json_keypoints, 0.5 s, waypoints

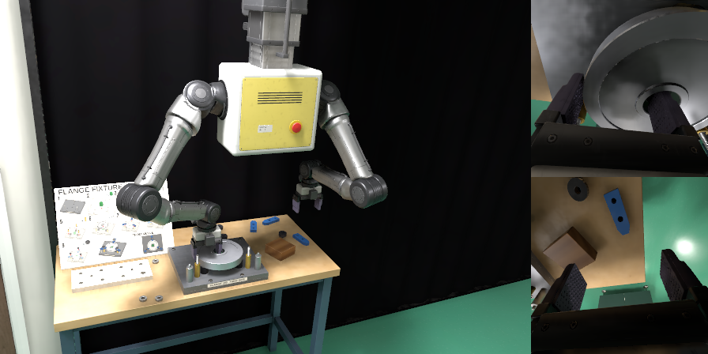R 120 -270 163, 0 0 -100, 0 -100 0, 94. L 30 195 76, 0 0 -100, 0 -100 0, 81. Base. Camera -1325 610 945, 84 -40 -37, -40 -91 7
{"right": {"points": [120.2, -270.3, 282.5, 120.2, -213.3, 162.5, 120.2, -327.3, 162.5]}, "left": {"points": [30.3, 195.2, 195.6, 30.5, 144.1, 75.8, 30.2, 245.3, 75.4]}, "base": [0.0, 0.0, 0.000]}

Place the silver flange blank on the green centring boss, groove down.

{"right": {"points": [120.1, -270.5, 282.9, 120.1, -213.5, 162.9, 120.1, -327.5, 162.9]}, "left": {"points": [30.4, 194.9, 192.2, 30.7, 138.3, 72.0, 30.3, 252.3, 72.4]}, "base": [-0.1, 0.1, 0.000]}
